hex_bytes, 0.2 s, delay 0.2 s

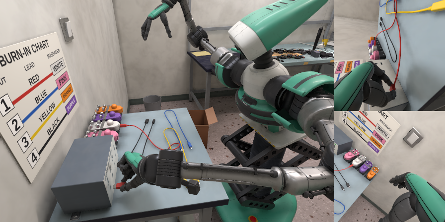R -48 121 914, 0 100 0, -97 0 -24, 96, tips 15 -12 123, 21 106 124, 4 106 125, -13 107 122, -28 104 102. L -139 432 353, -69 73 -7, 9 0 -100, 3, tips 15 -35 125, 15 -62 126, 7 -44 66, -10 -42 58, -21 -41 53. Base. Camera 489, -2 49 87, 100 4 0

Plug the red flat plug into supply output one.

8008008008008008000008008008008008008008008008008008008008008008007E07FC81C800800800FFF800800800800800800800800800800800800800800800800800800
